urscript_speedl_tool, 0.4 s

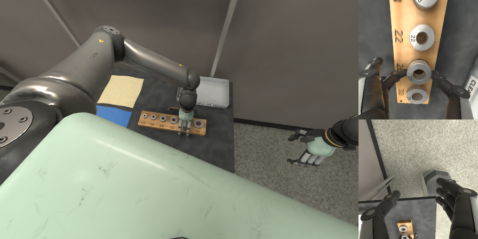R 473 543 128, -1 100 -1, -16 -1 -99, 77, tips 0 -48 145, 23 46 147, 0 47 147, -23 46 147. L 36 689 331, 0 100 1, 17 -1 99, 45, tips 0 34 145, 23 -80 144, 0 -29 146, -23 -77 145. Base. Camera 736, 0 90 44, 100 0 0

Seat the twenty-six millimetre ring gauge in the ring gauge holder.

speedl(in_tool([0.000, 0.000, 0.000, 0.00, 0.00, 0.00]), a=5) # right
rq_move(100) # right
set_thumb([0.000, 0.000, 0.000]) # right
set_index([0.000, 0.000, 0.000]) # right
set_middle([0.000, 0.000, 0.000]) # right
set_ring([0.000, 0.000, 0.000]) # right
speedl(in_tool([0.001, 0.000, 0.017, 0.00, 0.00, 0.00]), a=5) # left
rq_move(194) # left
set_thumb([0.000, 0.000, 0.000]) # left
set_index([0.000, 0.000, 0.000]) # left
set_middle([0.000, 0.000, 0.000]) # left
set_ring([0.000, 0.000, 0.000]) # left
set_base([0.000, 0.000, 0.000])
